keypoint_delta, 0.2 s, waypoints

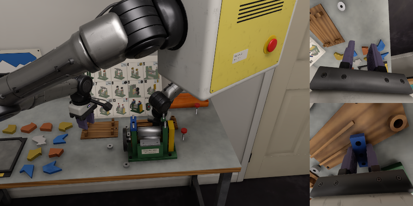R 15 807 958, -1 97 23, 94 9 -34, 24. L -266 641 788, 0 100 0, -43 0 -90, 30. Base. Camera 830, 0 57 82, 100 1 0

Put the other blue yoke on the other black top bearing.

R502483500521502491477498507 L500500500499500500499500500 B500501500
